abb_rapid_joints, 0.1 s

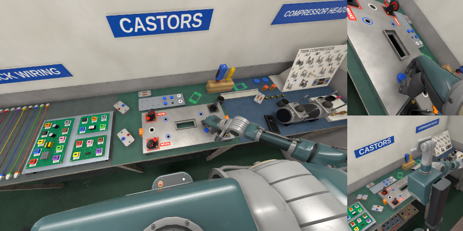R joints -20 72 -22 118 42 -27 15, 367 -261 56, 0 0 -100, 87 49 0, 9, tips 17 29 106, 18 63 108, 6 43 74, -10 40 66, -21 39 60. Torso joints 793. Base. Head -10 60. Camera 127 -7 717, 49 -9 -87, -17 -98 0
MoveAbsJ [-19.5,72.3,-21.8,117.6,42.0,-27.1,14.8], vmax, fine, tool0;
g_MoveTo 8.9;
Set_thumb [17.3,29.5,106.4];
Set_index [17.6,63.3,108.3];
Set_middle [6.2,43.4,74.2];
Set_ring [-9.7,40.0,65.8];
Set_little [-21.0,39.2,59.9];
Set_torso [792.5];
Set_base [0.0,0.0,0.0];
Set_head [-10.0,59.9];

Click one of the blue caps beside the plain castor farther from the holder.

MoveAbsJ [-19.5,72.2,-21.9,117.4,42.0,-26.9,14.6], vmax, fine, tool0;
g_MoveTo 4.4;
Set_thumb [17.3,31.4,106.4];
Set_index [18.6,57.2,107.9];
Set_middle [6.1,43.5,74.4];
Set_ring [-9.7,39.9,65.2];
Set_little [-20.8,39.2,60.1];
Set_head [-9.9,59.8];
